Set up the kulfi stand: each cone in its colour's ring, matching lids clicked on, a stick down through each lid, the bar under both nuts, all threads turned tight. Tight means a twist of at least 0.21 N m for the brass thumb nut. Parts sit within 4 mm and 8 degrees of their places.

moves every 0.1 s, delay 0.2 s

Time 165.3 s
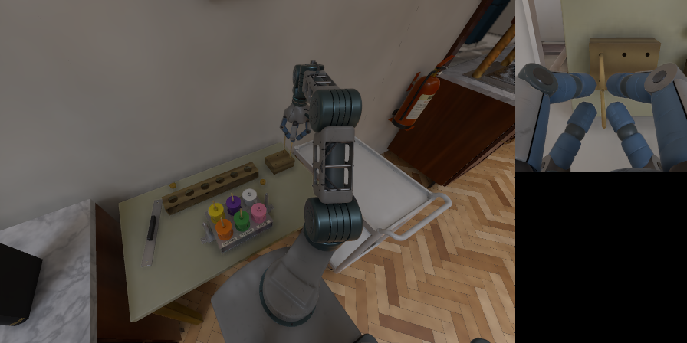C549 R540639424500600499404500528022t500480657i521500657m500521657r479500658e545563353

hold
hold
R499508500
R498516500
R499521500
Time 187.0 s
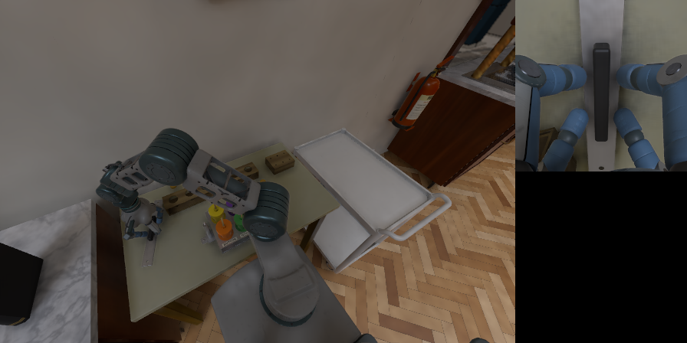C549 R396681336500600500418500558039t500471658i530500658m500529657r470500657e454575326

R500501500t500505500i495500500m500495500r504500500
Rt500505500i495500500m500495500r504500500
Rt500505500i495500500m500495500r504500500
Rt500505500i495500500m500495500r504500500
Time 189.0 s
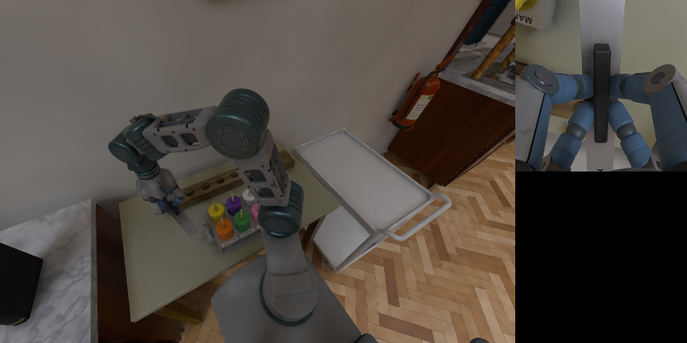C549 R432639339499600500402499482018t500481657i519500657m500519657r481500657e499550323

R564483505500459499500
R564489505500459499500
R563497504500460498500
R561506504500461498500
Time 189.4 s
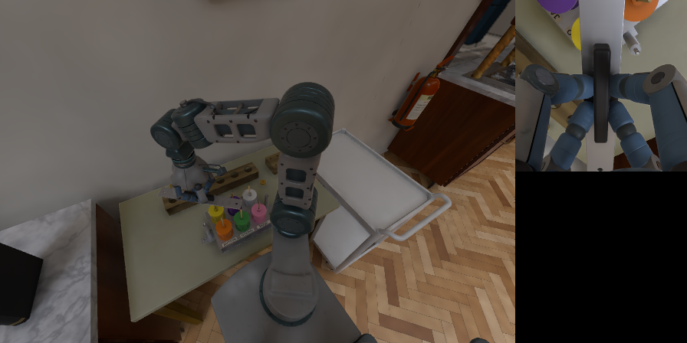C549 R459632342499600500429499430018t500481657i519500657m500519657r481500657e526547319

R549519504500468499500
R534530503499478499500
R518534501500489499500
R506531500500496499500
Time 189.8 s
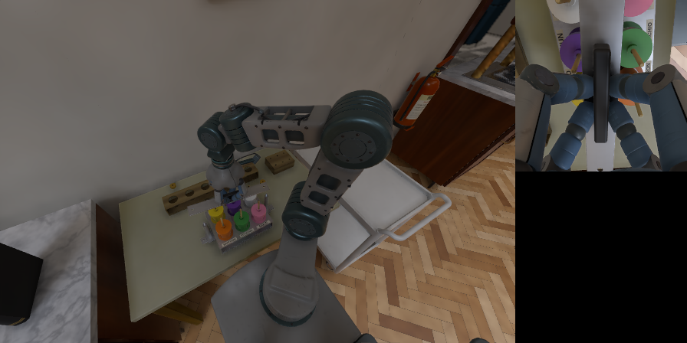C549 R480639343500600500469500405018t500481657i519500657m500519657r481500657e540547314

R501518500
R500505500500500500500
hold
hold
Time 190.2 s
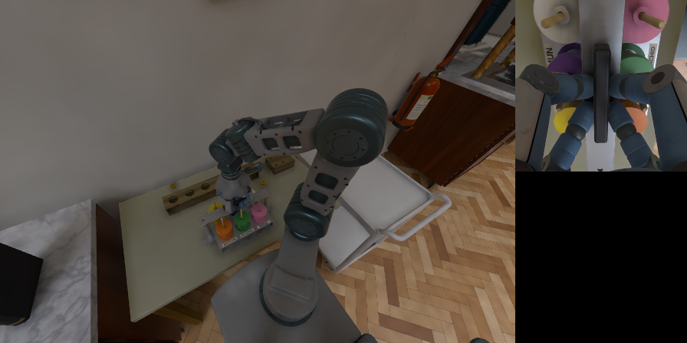C549 R482648343500600500472500404018t500481657i519500657m500519657r481500657e538547315

R499501500500500499500
R499502499499499499500
R499502499499499499500
R499502500
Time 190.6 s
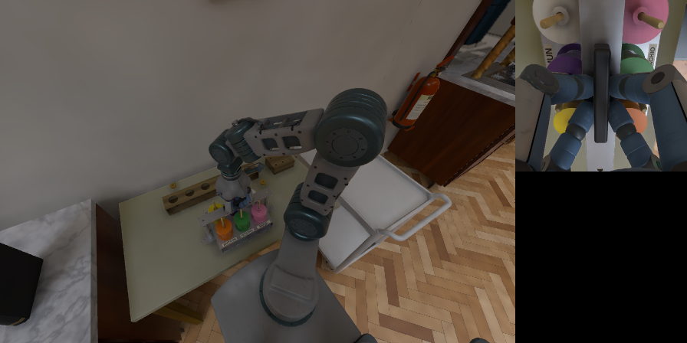C549 R482648343501600499473499404018t500481657i519500657m500519657r481500657e537547315

hold
R500500500t500516492m501475486r524500485
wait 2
R500500500m501475486
R500501500499500499500m501475486
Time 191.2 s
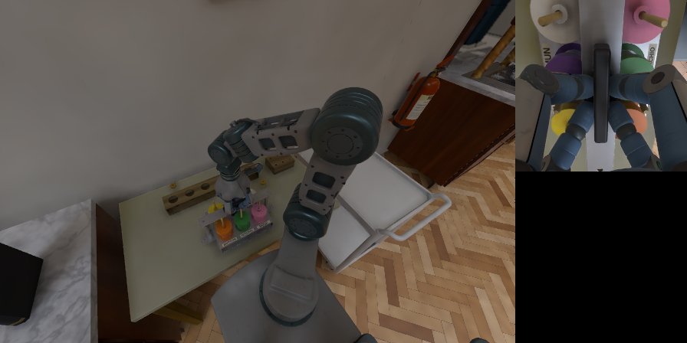C549 R481649343501600499473499404018t500481657i519500657m500519657r481500656e536547316

R500503500m501475486
R500504500m501475486
R501506500m501475486
R500508500m501475486
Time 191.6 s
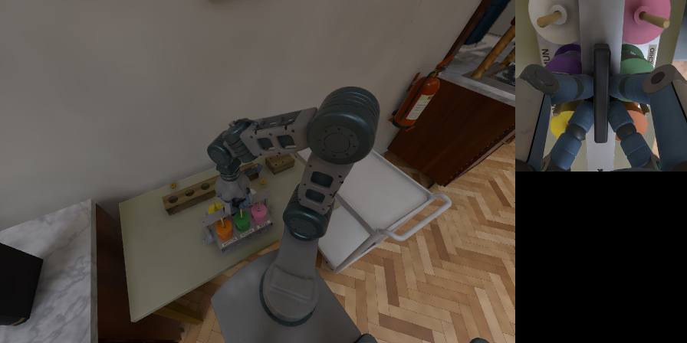C549 R482650343502600498473499404018t500481657i519500657m500519657r481500656e535547316

R500508500m501475486
R500507500m502475486
Ri473500484m502475486
Rm502475486
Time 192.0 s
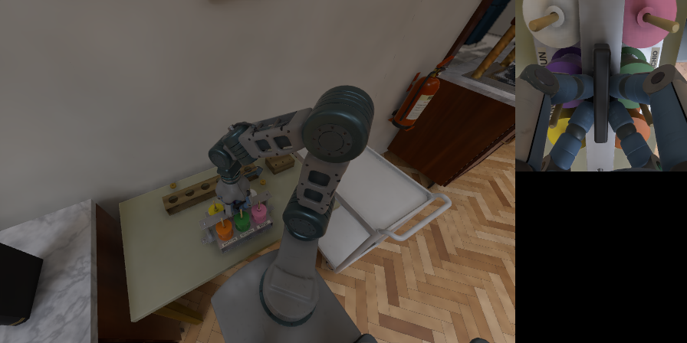C549 R482654343502600498473499404018t500481657i519500657m500519657r481500656e533547318

Rm502475486
Rm502475486
R500500500t500512494i479500488m501481490r519500489
R500501500t500504498i493500497m500493497r507500497
R500501500t500499500i501500500m500501500r499500500
Rt500497500i503500500m500503500r497500500
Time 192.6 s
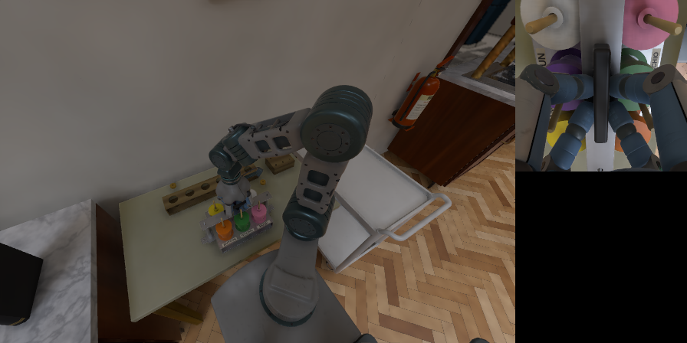C549 R482654343502600498473499404019t500481657i519500657m500519657r481500656e532547318

R500501500t500495500i505500500m500505500r495500500
Rt500490500i510500500m500510500r490500500
Rt500489500i511500499m500511499r488500500
Rt500491501i507500500m500507500r488500501
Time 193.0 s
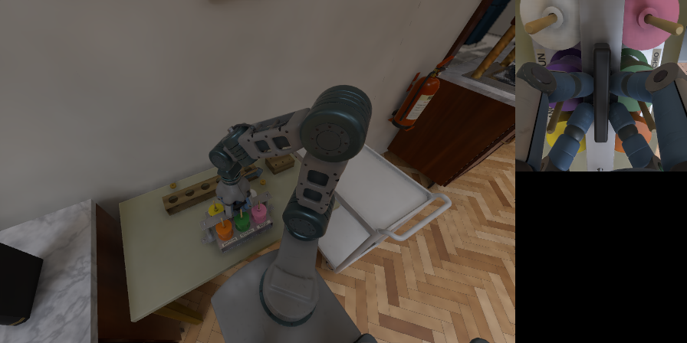C549 R482655343502600498473499404027t500477657i524500658m500523657r477500657e532547318

R500498500t500498501i499500500m500499500r496500501
R500487500t500507498i488500497m500489497r510500498
R500475500t500515495i478500492m500479493r522500493
R500467500t500503500i499500500m500499500r503500500
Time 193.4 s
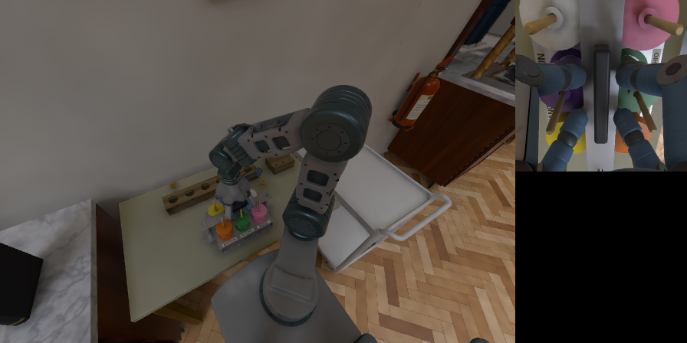C549 R482654343502600498473499404043t500468658i530500657m500530657r467500657e534547317

R501465502500499500500t500501500i498500499m500498500r502500499
R506470513500497500500t500495503i511500504m500510504r491500504
R512478526500495500500
R519488540500492500500
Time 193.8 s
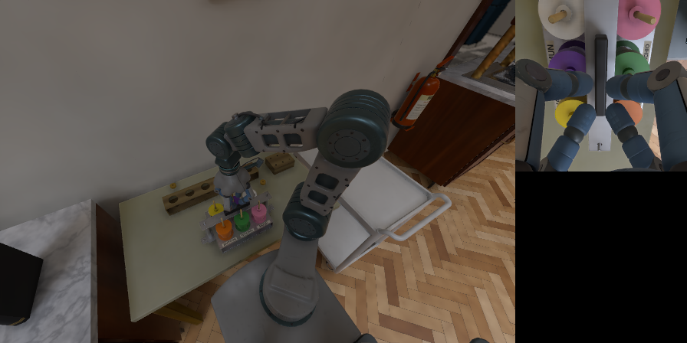C549 R482640344502600498474499403027t500475656i521500655m500521655r477500655e540547313

R524498549500489500500r498500501
R527508553501488501500i501500501
R527516554501488501500
R525524552501489500500
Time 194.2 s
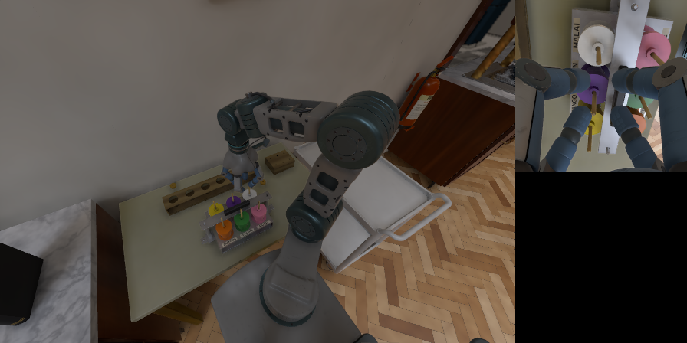C549 R491636362501600498487498401035t500473657i527500657m500527657r473500657e538547316

R523532548502490500500e491509534
R520540542502491501500
R519547535502493501500
R513552528502494500500
